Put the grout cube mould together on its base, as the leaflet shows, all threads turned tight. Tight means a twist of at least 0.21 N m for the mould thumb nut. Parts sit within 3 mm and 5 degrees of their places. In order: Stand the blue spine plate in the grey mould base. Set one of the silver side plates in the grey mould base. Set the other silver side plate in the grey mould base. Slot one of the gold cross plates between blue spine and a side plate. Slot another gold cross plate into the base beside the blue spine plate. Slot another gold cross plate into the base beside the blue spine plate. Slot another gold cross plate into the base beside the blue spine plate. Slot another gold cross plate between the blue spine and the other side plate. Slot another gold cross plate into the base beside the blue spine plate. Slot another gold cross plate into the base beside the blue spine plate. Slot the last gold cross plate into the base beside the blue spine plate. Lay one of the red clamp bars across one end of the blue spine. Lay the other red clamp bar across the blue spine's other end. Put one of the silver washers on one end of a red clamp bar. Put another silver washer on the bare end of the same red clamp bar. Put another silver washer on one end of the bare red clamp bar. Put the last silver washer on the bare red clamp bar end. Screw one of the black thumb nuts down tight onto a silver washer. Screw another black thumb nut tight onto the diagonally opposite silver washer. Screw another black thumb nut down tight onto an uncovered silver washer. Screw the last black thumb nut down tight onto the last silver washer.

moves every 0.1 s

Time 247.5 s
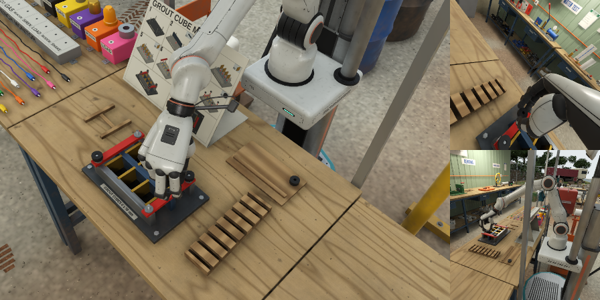C550 R482723406500600500470500405020t521544676i534584679m509587678r485561580l469560572e545612511

R476498490499478500500
R472499489499476500500
R472500489499476500500
R476502491499479500500
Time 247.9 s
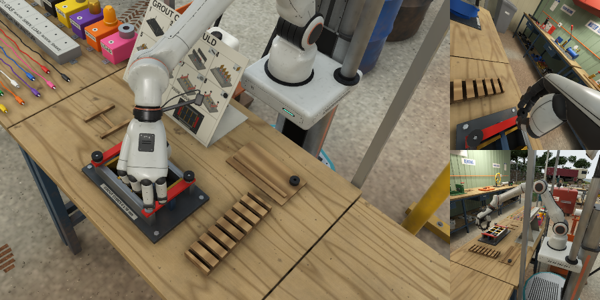C550 R471723400500600499504499400020t521544676i534584679m509587678r485561580l469560572e532621503

R484507495499487500500
R492509499499494500500
R499505500
R500500501
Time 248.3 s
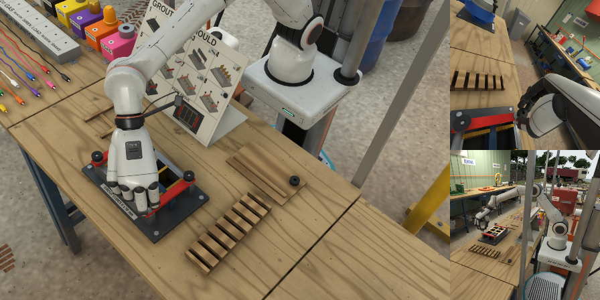C550 R467726398500600499518499402020t521544676i534584679m509587678r485561580l469560572e525627499

hold
R500499501
R500500501
R501501501499500498500
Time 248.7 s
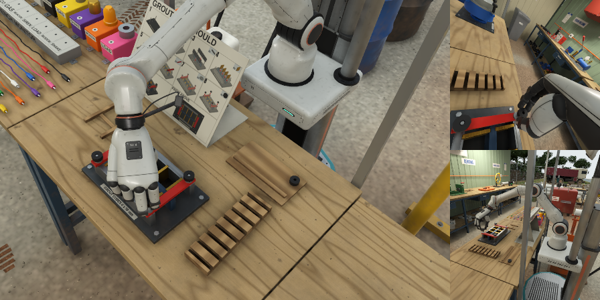C550 R467727398501600498518498402020t521544676i534584679m509587678r485561580l469560572e525627499

R501503501
R500505500499500499500
R501506501
R501507501
